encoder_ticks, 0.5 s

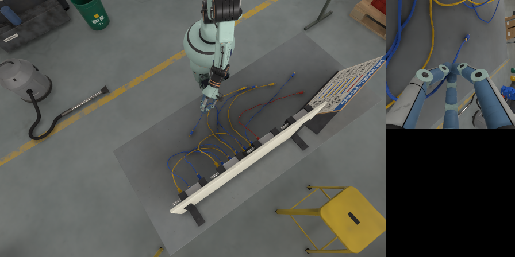R joints 28 37 140 35 -49 63, 343 -318 910, 33 -68 -65, -64 -67 38, 0, tips 0 -5 149, 4 5 147, -7 6 149. Torso joints 314. Base. Camera 835 -601 2083, -35 14 -93, 55 83 -8
2365,2467,3639,2441,1494,2766,0,0,-5,149,4,5,147,-7,6,149,314,0,0,2048

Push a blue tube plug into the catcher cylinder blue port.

2343,2499,3655,2440,1444,2795,2,0,8,141,-7,-5,139,9,-4,139,314,0,0,2048
